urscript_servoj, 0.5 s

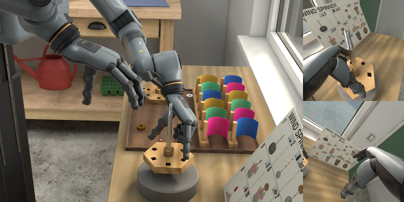R joints 53 124 -59 134 -108 30 -131, 466 -295 379, 22 1 -98, 97 6 22, 96, tips 17 -13 122, 29 106 123, 6 107 125, -18 107 121. L joints 25 28 -54 101 28 -52 58, 516 -53 132, -20 -42 -89, -96 25 10, 71, tips 16 13 122, 29 -105 124, 6 -44 75, -13 -40 66. Torso joints 780. Base. Camera 828 -1047 812, -31 83 -47, 93 36 2
servoj([0.9243, 2.1565, -1.0271, 2.3439, -1.8822, 0.5155, -2.2926]) # right
rq_move(0) # right
set_thumb([0.017, -0.013, 0.122]) # right
set_index([0.029, 0.106, 0.123]) # right
set_middle([0.006, 0.107, 0.125]) # right
set_ring([-0.018, 0.107, 0.121]) # right
servoj([0.4420, 0.4840, -0.9466, 1.7638, 0.4857, -0.9158, 1.0194]) # left
rq_move(66) # left
set_thumb([0.016, 0.013, 0.122]) # left
set_index([0.029, -0.105, 0.124]) # left
set_middle([0.006, -0.044, 0.075]) # left
set_ring([-0.013, -0.040, 0.066]) # left
set_torso([0.780])
set_base([0.000, 0.000, 0.0000])

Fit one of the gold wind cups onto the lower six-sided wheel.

servoj([0.9233, 2.1579, -1.0286, 2.3425, -1.8801, 0.5120, -2.2955]) # right
set_index([0.029, 0.106, 0.124]) # right
servoj([0.4250, 0.7298, -0.9092, 1.8901, 0.6641, -0.8633, 0.7774]) # left
rq_move(139) # left
set_thumb([0.017, -0.006, 0.124]) # left
set_index([0.027, -0.085, 0.125]) # left
set_middle([0.006, -0.044, 0.074]) # left
